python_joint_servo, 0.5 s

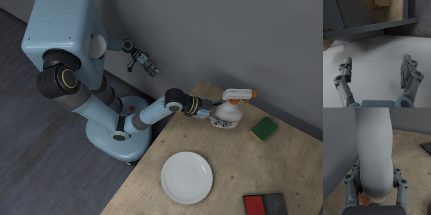R joints 23 8 116 0 -73 12, 623 -297 1023, 89 -10 -44, -14 -99 -5, 55. L joints -33 1 111 63 -38 4, 312 120 710, 69 -55 -48, -27 42 -87, 104. Torso joints 424. Camera 443 -689 1903, -8 44 -89, 100 0 -9
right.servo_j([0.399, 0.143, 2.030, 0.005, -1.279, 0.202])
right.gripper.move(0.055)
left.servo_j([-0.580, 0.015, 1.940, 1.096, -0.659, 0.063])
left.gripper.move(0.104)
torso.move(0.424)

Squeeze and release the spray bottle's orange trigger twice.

right.servo_j([0.163, 0.034, 2.320, 0.231, -1.271, -0.014])
right.gripper.move(0.044)
left.servo_j([-0.516, 0.029, 1.836, 1.287, -0.716, 0.206])
